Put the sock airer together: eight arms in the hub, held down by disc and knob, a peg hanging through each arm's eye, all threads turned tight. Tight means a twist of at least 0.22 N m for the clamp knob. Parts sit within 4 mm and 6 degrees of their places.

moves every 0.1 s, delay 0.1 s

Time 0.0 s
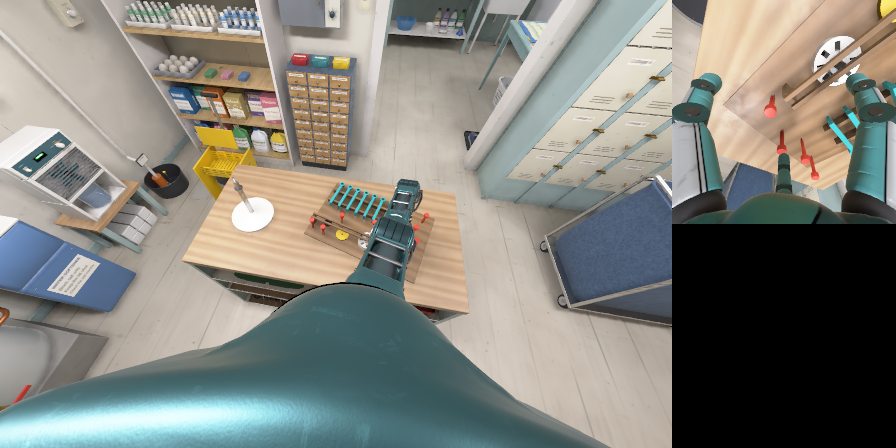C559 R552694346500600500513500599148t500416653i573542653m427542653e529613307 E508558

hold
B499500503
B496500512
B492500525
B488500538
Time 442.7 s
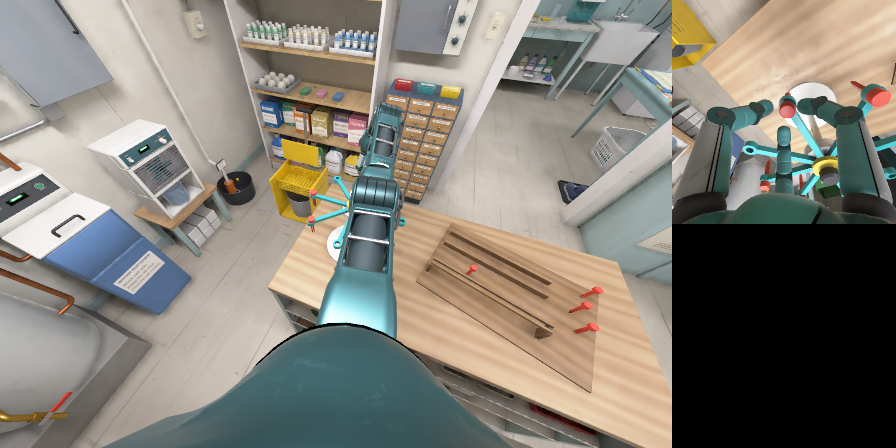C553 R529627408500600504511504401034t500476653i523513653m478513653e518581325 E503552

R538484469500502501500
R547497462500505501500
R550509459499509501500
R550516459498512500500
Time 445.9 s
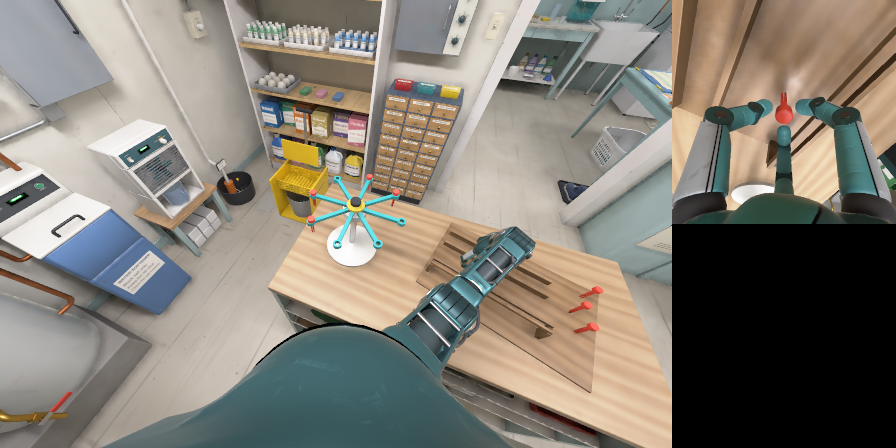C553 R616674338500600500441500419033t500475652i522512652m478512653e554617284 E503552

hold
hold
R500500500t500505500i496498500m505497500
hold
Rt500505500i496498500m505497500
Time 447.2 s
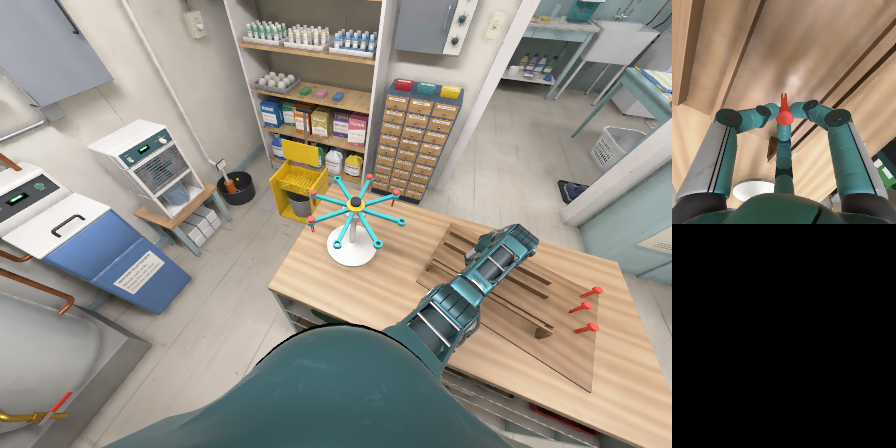C553 R616668338500600500442500419015t500485651i515509652m487507652e554617284 E503552

R480450512500494500500m531482475
R469448518500492501500t500524485
R462452523500491501500
R456457527500490500500
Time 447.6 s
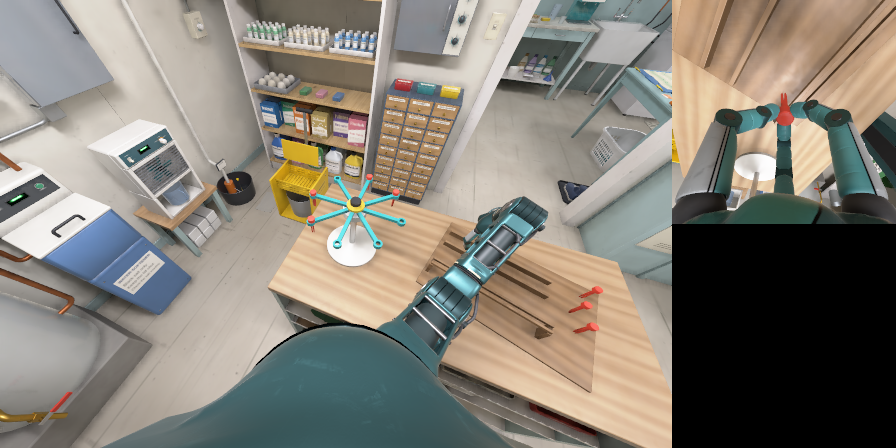C553 R606649344500600500449500414014t500485651i515509652m487507652e552616287 E503552

R453461529499489500500
R451464530499488501500
R450467530500488501500
R449469530500488501500
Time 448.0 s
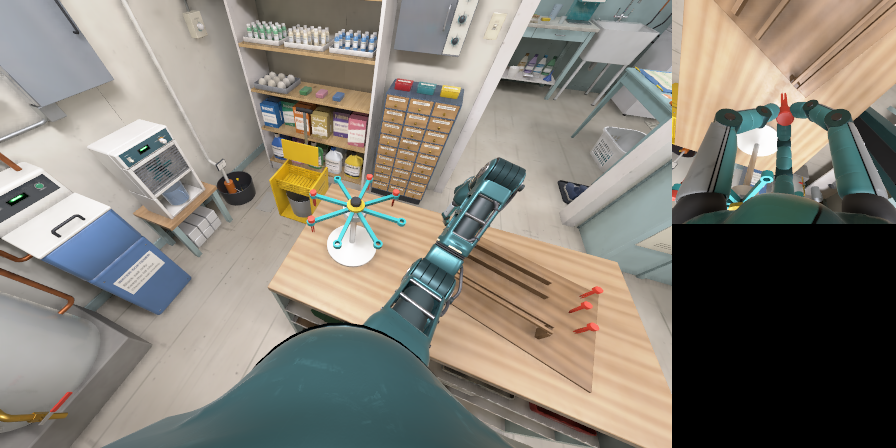C553 R584631358500600500466500406014t500485651i515509652m487507652e544612299 E503552

R448471531500487501500
R448472532500487501500
R448474532500488500500
R447475532500488500500
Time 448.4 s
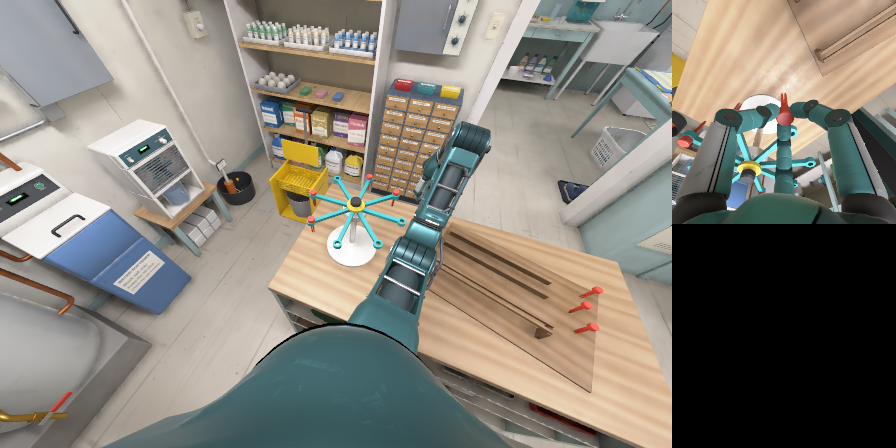C553 R562619371500600500484500401014t500485651i515509652m487507652e535605310 E503552

R447477531500487501500
R447479532500487501500
R446480533500488500500
R446483533500489500500
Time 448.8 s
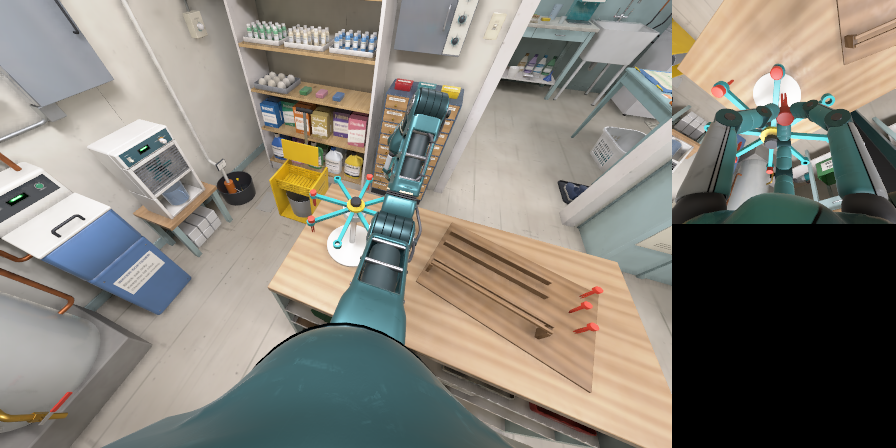C553 R542611383500600500501500400014t500485651i515509652m487507652e527598317 E503552

R445485533501489500500
R444489533501490500500
R444493533501491500500
R447503532501492501500
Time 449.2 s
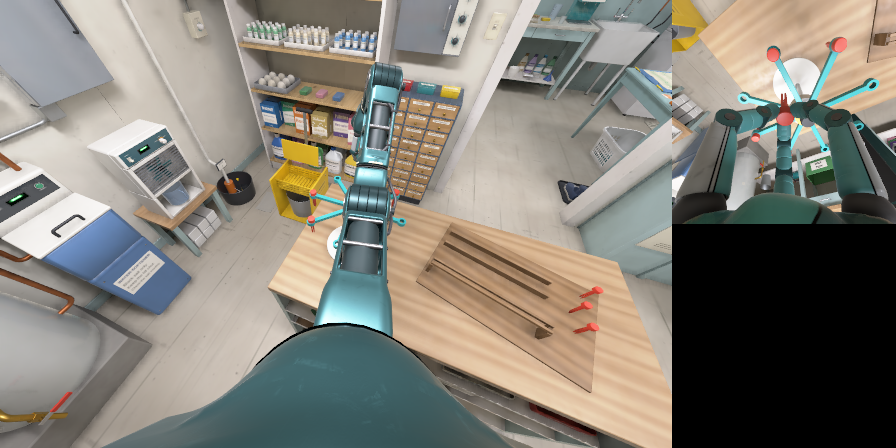C553 R515605399500600499518499402014t500485651i515508652m487507652e510582326 E503552

R452512529501493501500
R468518520501496500500
R485520511
R496516505
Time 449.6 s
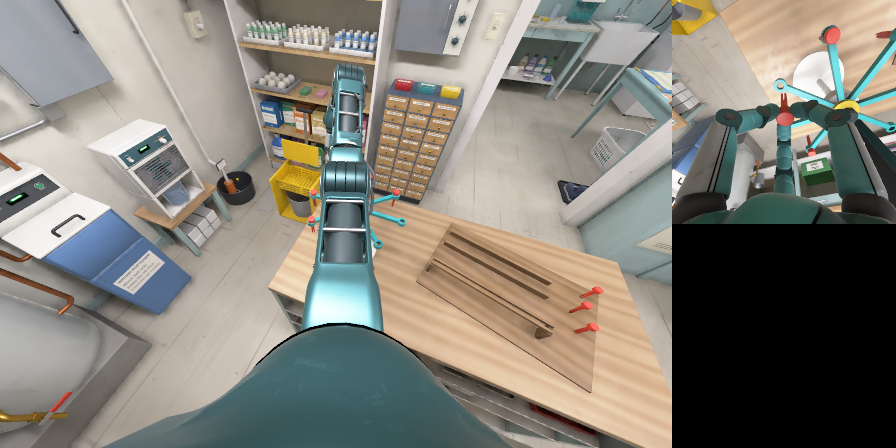C553 R501611407500600499525499403014t500485651i515508652m487507652e503574328 E503552

R500509501
R501503500
hold
hold
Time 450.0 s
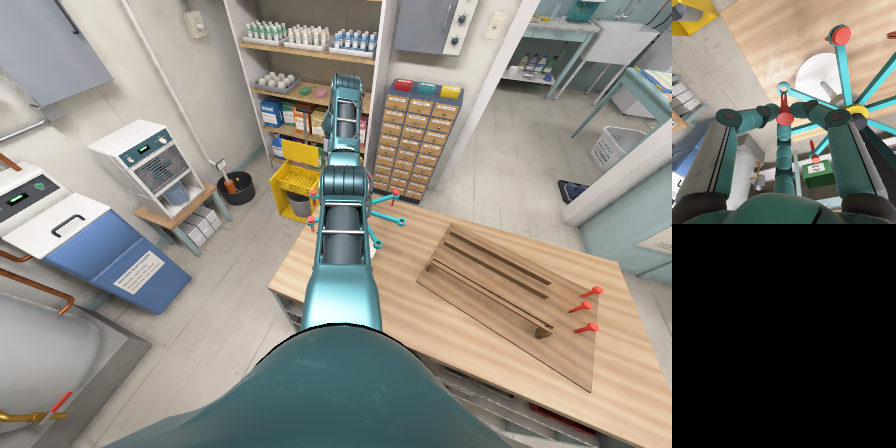C553 R500614408500600500524500403014t500485651i515509652m487507652e502576327 E503552

hold
hold
R500504501499500499500
R499508502497500499500
R499511501
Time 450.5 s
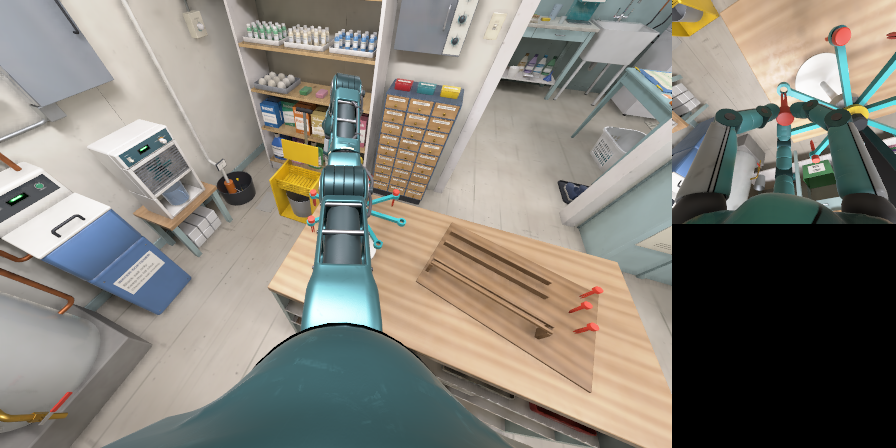C553 R500615408500600500524500403014t500485651i515509652m487507652e502575328 E503552

R500514501
R500522501t500524486m532483475
R500527500m532483475
R499529500m532483475
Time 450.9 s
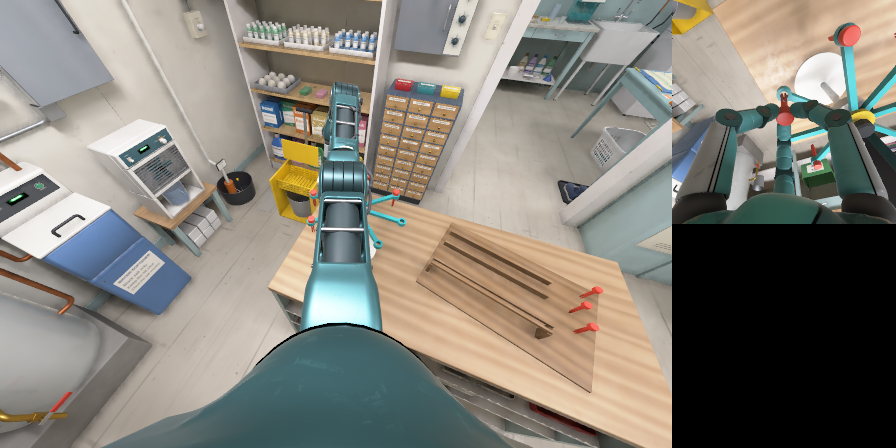C553 R500623408501600497524497403014t500485651i515509652m487507652e502576327 E503552

R499527500m532483475
R499519499m532483475
R500510500m532483475
Ri468481475m532483475
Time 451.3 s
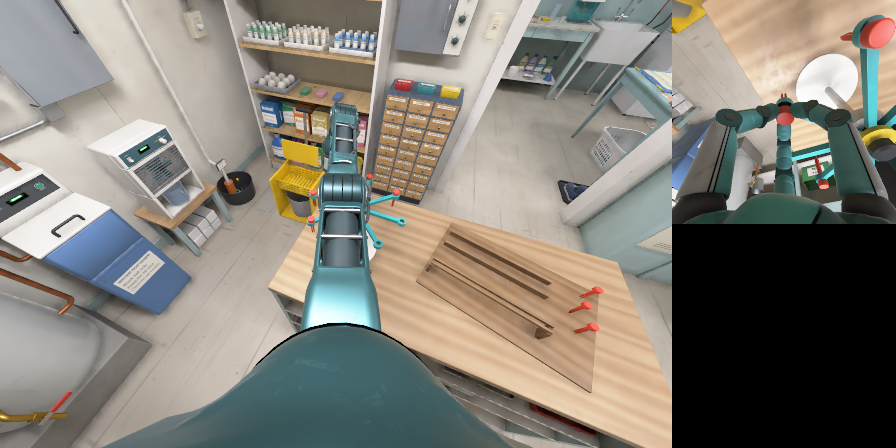C553 R499633408501600498524497403014t500485651i515509652m487507652e502581327 E503552

Rm532483475
Rm532483475
Rm532483475
Rt500518490i475485483m525487483
Rt500506497i491495495m509495495
R500500500500499500500t500499500i501500500m499500500
Rt500499500
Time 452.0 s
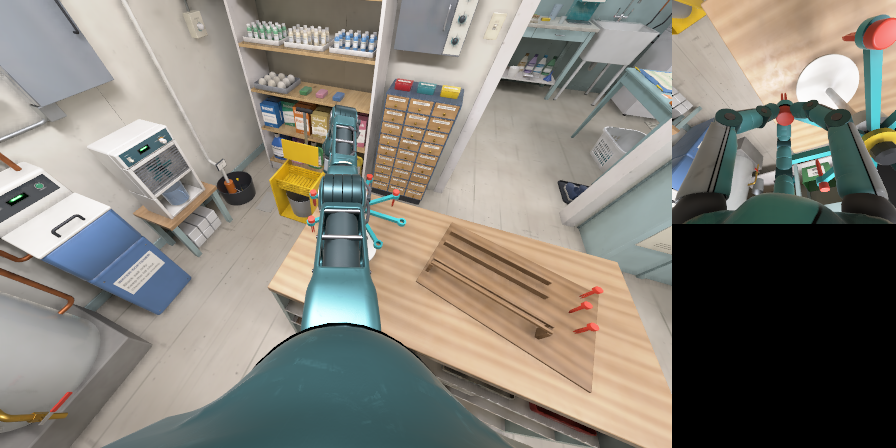C553 R499633408501600498524498403015t500485651i515509652m487508652e502580327 E503552

R500500500500500500500t500499500i501501500m499501500
Rt500498500i501501500m499501500
Rt500494500i504503500m494503500
R500497500t500493500i505503500m494504500
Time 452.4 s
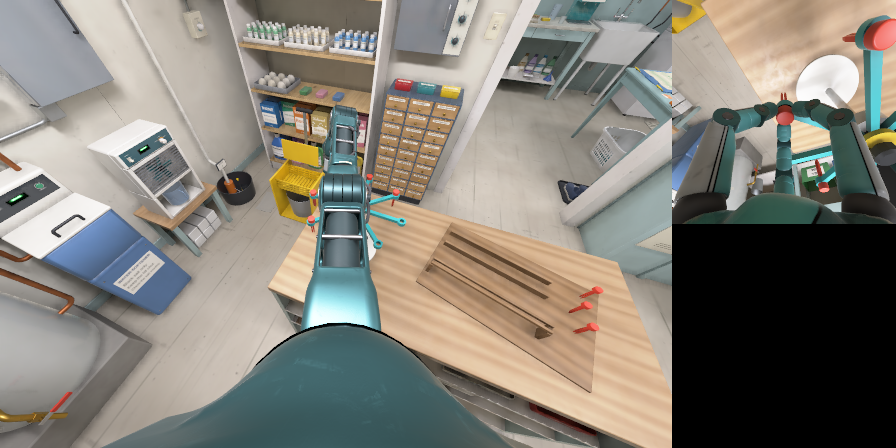C553 R499633408501600498525497403021t500482652i517510652m484509653e502580327 E503552

R500494500i503502500
R500488500
R500483499
R500479499
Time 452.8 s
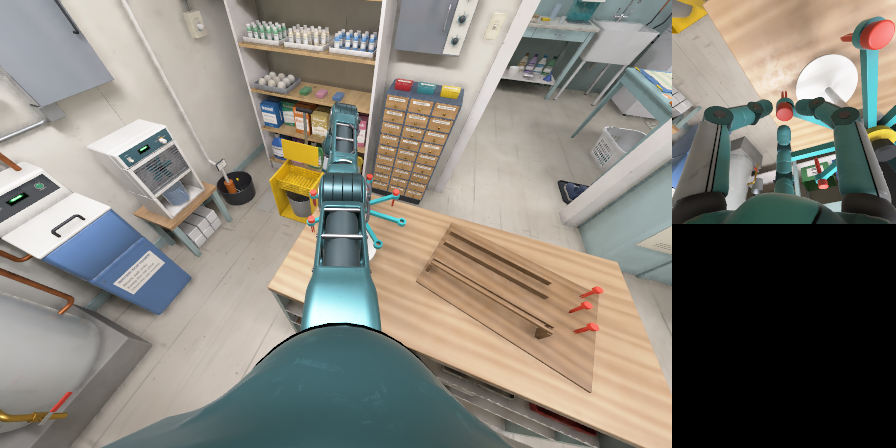C553 R499630408501600498525497403033t500475652i521512652m479512653e502579327 E503552

R500478500
R500482500
R500488499
R500494500
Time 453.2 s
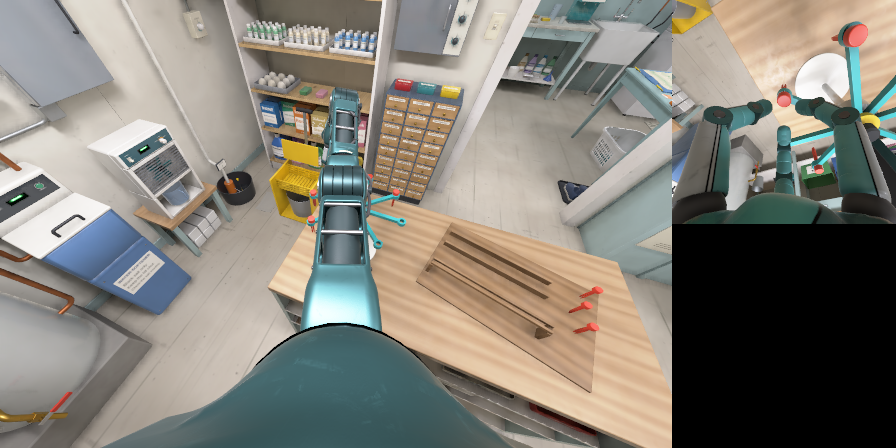C553 R499622408501600498525498403033t500475652i521512652m478512653e502576328 E503552

hold
hold
hold
B500500505
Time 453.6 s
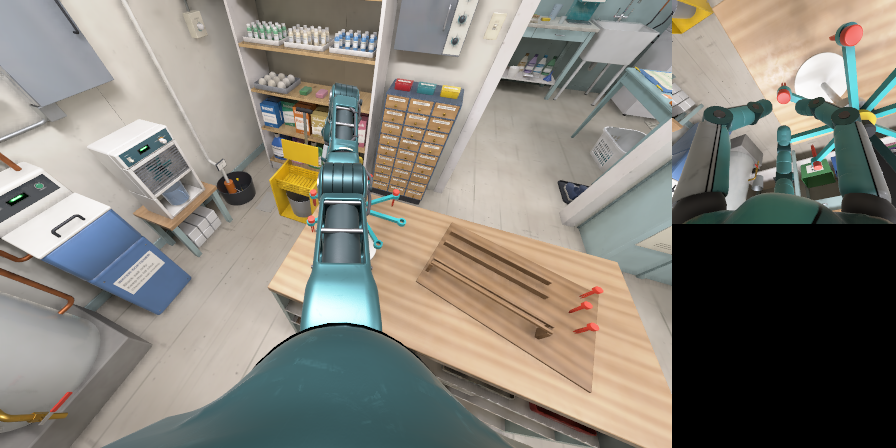C553 R499621408501600498525497403033t500475652i521512652m478512653e502574328 E503552

B500500514
B500500526
R498500500 B500500536
B500500545
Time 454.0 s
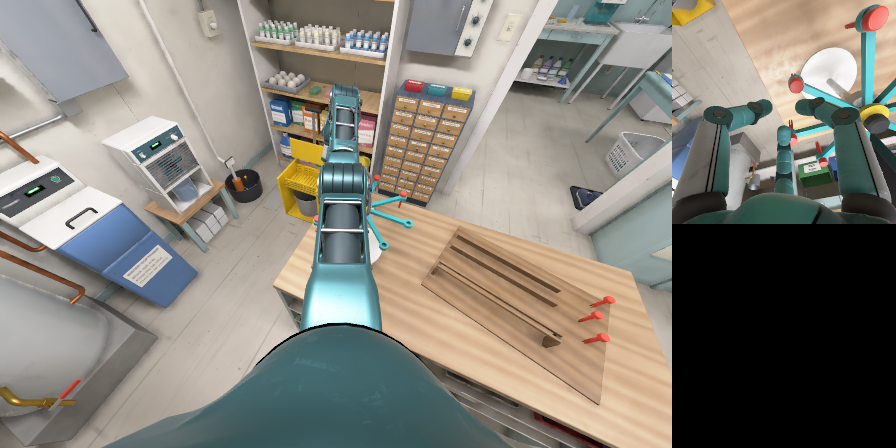C553 R499621408501600498525498403033t500475652i521512652m478512653e503574328 E503552

R498500500 B500500554
B500500561
B500500568
R499500500 B500500572
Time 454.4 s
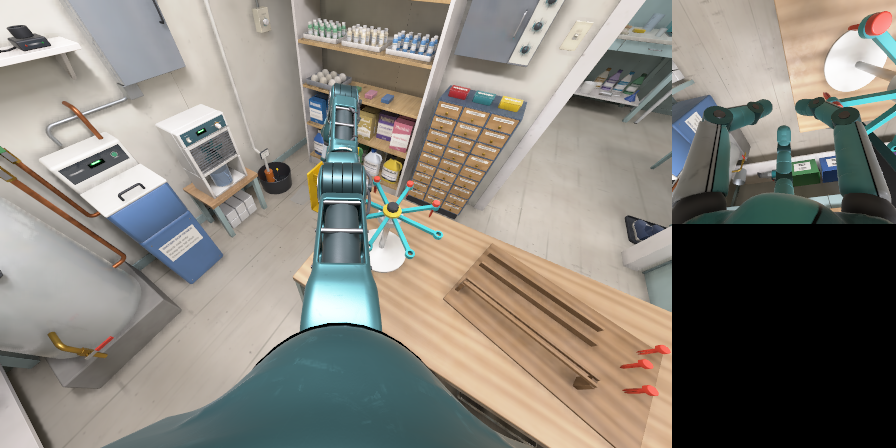C553 R499621408501600498525497403033t500475652i521512652m478512653e504574327 E503552

B501500577
B501500580
B500500582
B500500582
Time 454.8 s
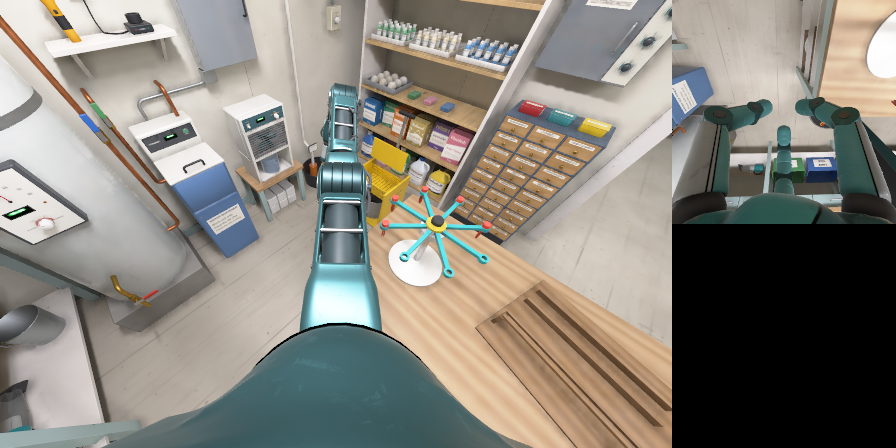C553 R499621408501600497525497403033t500475652i521512652m478512653e501574327 E503552

R499499499 B501500579
R500499499 B501500577
B500500574
B500500568
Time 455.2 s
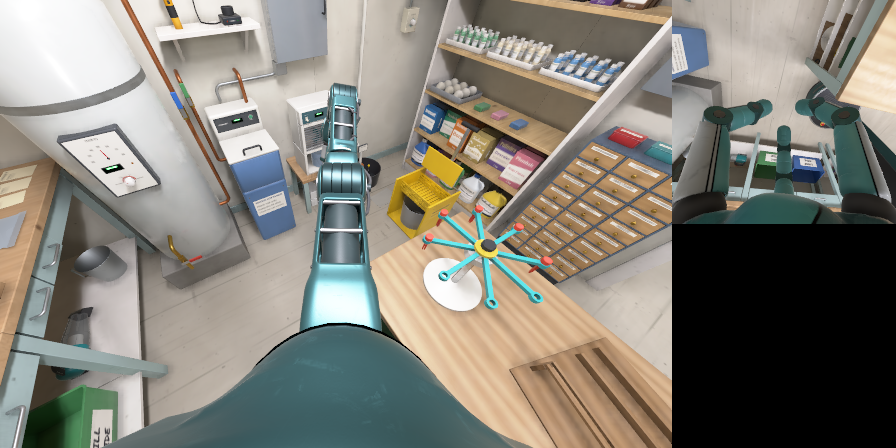C553 R499621408501600498525497403033t500475652i521512652m478512653e501574327 E503552

B501500560
B501500552
R502500500 B500500544
B500500535
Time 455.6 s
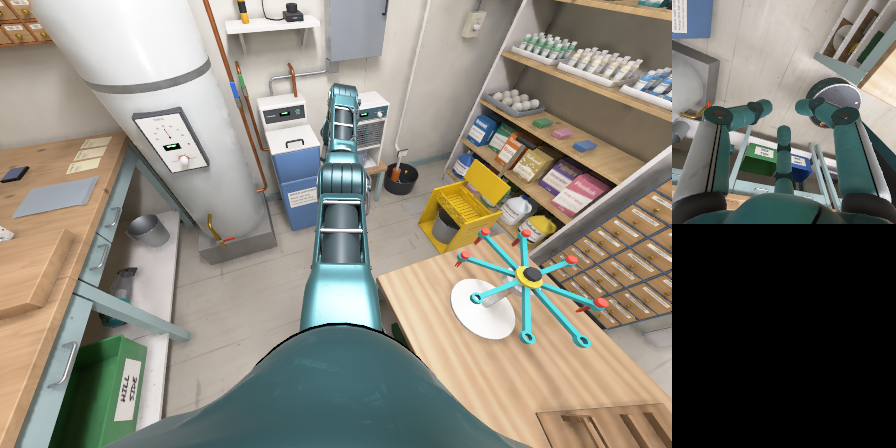C553 R499621408501600498525497403033t500475652i521512652m478512653e501575327 E503552

B500500525
B500500514
R502500500 B499500504
B494500498
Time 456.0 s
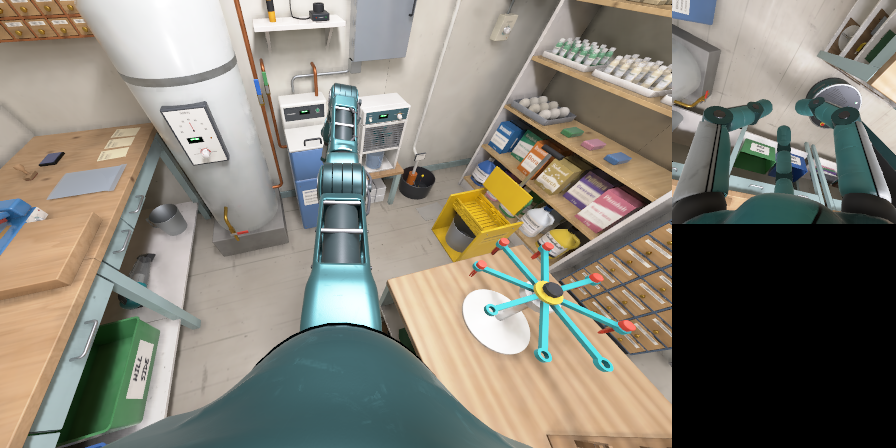C553 R499621408501600498525497403033t500475652i521512652m478512653e502575328 E503552

B485500495
B475500493
B466500490
B458500488
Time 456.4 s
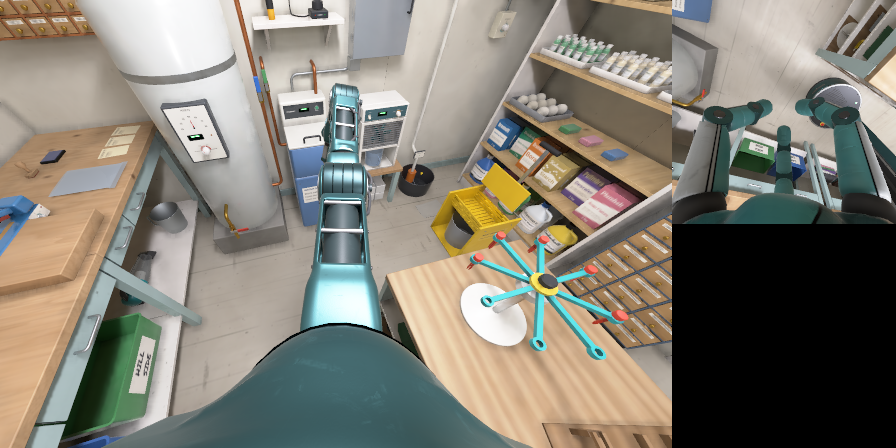C553 R499621408501600497525497403033t500475652i521512652m478512653e501574328 E503552

B451501486
B444501485
B439501486
B435501487
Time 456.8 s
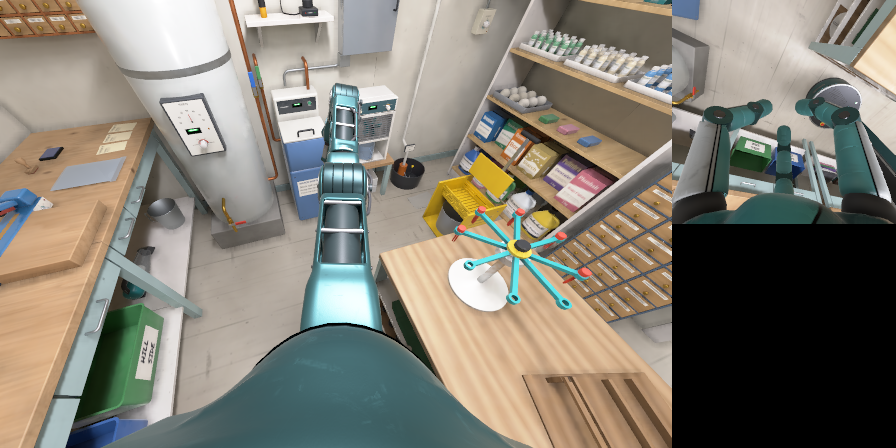C553 R499621408501600497525497403033t500475652i521512652m478512653e501574330 E503552

B431501485
B430501485
B429501484
B430501485
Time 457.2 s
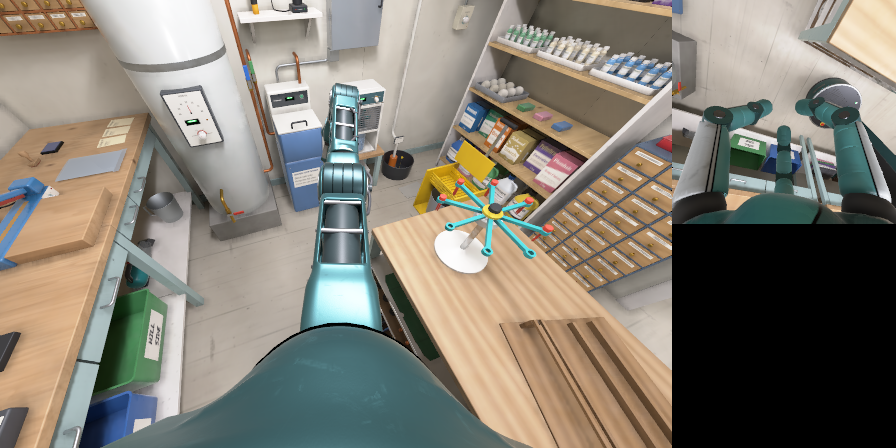C553 R499621408501600498525498403033t500475652i521512652m478512653e502575328 E503552

B431501485
B435501486
B440501487
B445501489
